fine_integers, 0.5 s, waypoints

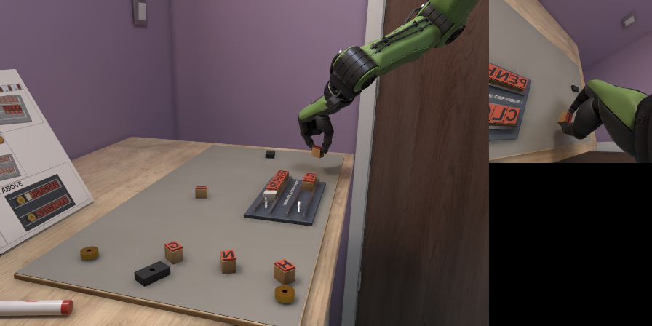R 235 -463 81, -26 -18 -95, 49 -87 3, 9, tips 15 30 124, 15 63 125, 6 45 63, -11 43 56. Base. Camera 643 385 320, -25 -92 -29, -97 26 0
23533,-46309,8099,28965,7522,-4625,889,1543,2995,12386,1520,6300,12514,644,4468,6302,-1077,4291,5561,0,0,0

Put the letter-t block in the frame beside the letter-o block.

23556,-46340,8075,28967,7525,-4620,0,1769,4938,11718,1815,4491,11881,640,4471,6296,-1079,4294,5554,-6693,-933,2810
